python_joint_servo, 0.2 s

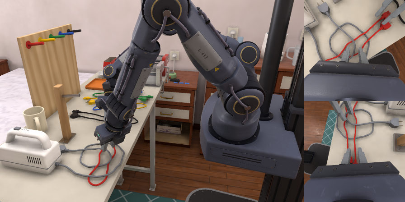R joints -23 74 -7 63 35 53 71, 524 147 44, -20 60 -77, 95 32 0, 22. L joints 22 34 0 118 41 6 84, 463 273 47, 40 -23 -89, -49 -87 1, 26. Torso joints 508. Base. Camera 81 874 551, 31 -85 -43, -94 -34 0
right.servo_j([-0.400, 1.295, -0.120, 1.104, 0.605, 0.927, 1.233])
right.gripper.move(0.022)
left.servo_j([0.385, 0.593, -0.001, 2.056, 0.719, 0.099, 1.472])
left.gripper.move(0.026)
torso.move(0.508)
base.move(0.000, 0.000, 0.000)

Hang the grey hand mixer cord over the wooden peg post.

right.servo_j([-0.406, 1.310, -0.117, 1.103, 0.607, 0.907, 1.231])
left.servo_j([0.391, 0.617, 0.012, 2.047, 0.719, 0.079, 1.464])
